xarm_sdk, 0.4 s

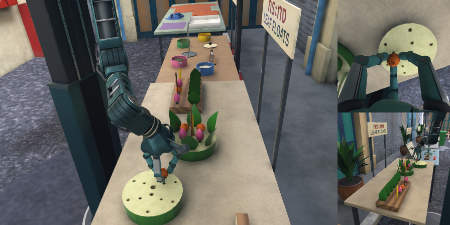R 386 -256 91, 2 0 -100, -66 -75 -2, 28, tips 0 -22 152, 19 11 152, -19 11 152. Base. Camera 690 -760 629, -40 77 -50, 90 42 -8
arm.set_servo_cartesian([386.5, -256.3, 91.5, -179.0, -0.9, -41.7])
arm.set_gripper_position(159)
arm.move_thumb(0.0, -22.4, 151.7)
arm.move_index(19.1, 11.1, 152.2)
arm.move_middle(-18.9, 10.9, 151.9)
base.move(0.0, 0.0, 0.0)

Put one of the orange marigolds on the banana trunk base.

arm.set_servo_cartesian([386.2, -256.0, 74.8, -179.0, -0.9, -41.7])
arm.set_gripper_position(75)
arm.move_thumb(0.0, -18.9, 150.3)
arm.move_index(15.1, 8.6, 150.6)
arm.move_middle(-15.1, 7.0, 150.1)
